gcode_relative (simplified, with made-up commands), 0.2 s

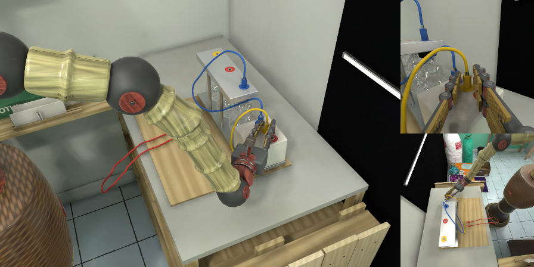R 829 -92 991, 84 54 -3, 54 -84 0, 24. Camera 241 -734 1773, 36 64 -68, 85 -53 -6

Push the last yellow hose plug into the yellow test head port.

G91 G1 X-5.4 Y-3.7 Z5.4 A0.5 B-0.7 C0.0 S24.5
